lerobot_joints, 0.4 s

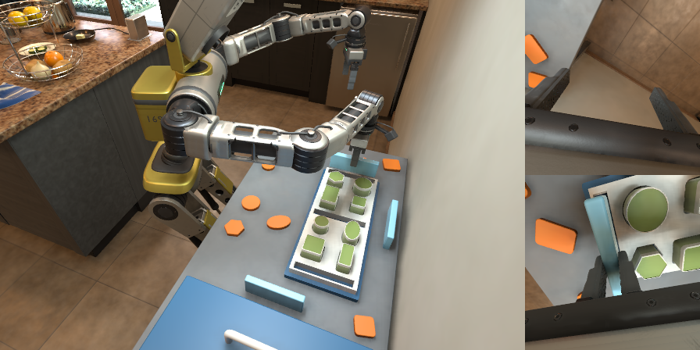R joints 87 12 -89 66 -92 90 74, 529 -43 104, 0 0 -100, -33 -94 0, 17. L joints 98 41 -81 71 91 -105 31, 535 276 231, 0 0 -100, 0 100 0, 110. Torso joints 355. Base. Camera 266 -842 767, -3 74 -68, 100 4 0
{"right_j1.pos": 87.3, "right_j2.pos": 12.0, "right_j3.pos": -88.5, "right_j4.pos": 66.2, "right_j5.pos": -92.5, "right_j6.pos": 89.8, "right_j7.pos": 73.6, "right_grip.pos": 16, "left_j1.pos": 98.0, "left_j2.pos": 40.7, "left_j3.pos": -81.3, "left_j4.pos": 70.9, "left_j5.pos": 91.3, "left_j6.pos": -105.1, "left_j7.pos": 31.0, "left_grip.pos": 100, "t1.pos": 354.6, "forward.pos": 0.0, "left.pos": 0.0, "turn_left.pos": 0.0}

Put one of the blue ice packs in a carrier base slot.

{"right_j1.pos": 85.3, "right_j2.pos": 11.8, "right_j3.pos": -89.6, "right_j4.pos": 65.7, "right_j5.pos": -93.8, "right_j6.pos": 87.7, "right_j7.pos": 73.2, "right_grip.pos": 0, "left_j1.pos": 98.0, "left_j2.pos": 40.7, "left_j3.pos": -81.3, "left_j4.pos": 71.0, "left_j5.pos": 91.3, "left_j6.pos": -105.1, "left_j7.pos": 31.0, "left_grip.pos": 100, "t1.pos": 354.6, "forward.pos": -0.1, "left.pos": 0.0, "turn_left.pos": 0.0}
